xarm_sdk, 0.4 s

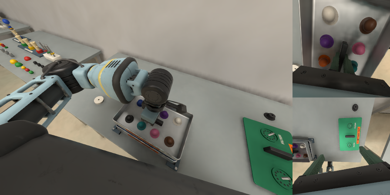R 410 -402 1150, 0 0 -100, 0 -100 0, 110. L 389 38 900, 5 1 -100, -96 27 -5, 14. Base. Camera 194 19 1287, 61 15 -78, 25 -97 0
right.set_servo_cartesian([409.7, -402.3, 1150.2, -180.0, 0.0, 0.0])
right.set_gripper_position(850)
left.set_servo_cartesian([389.4, 37.7, 899.9, -177.3, 1.5, -105.6])
left.set_gripper_position(106)
base.move(0.0, 0.0, 0.0)

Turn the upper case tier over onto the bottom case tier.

right.set_servo_cartesian([409.5, -402.3, 1150.3, -180.0, 0.0, 0.0])
left.set_servo_cartesian([387.7, 36.3, 895.5, -177.4, 1.5, -105.6])
left.set_gripper_position(0)
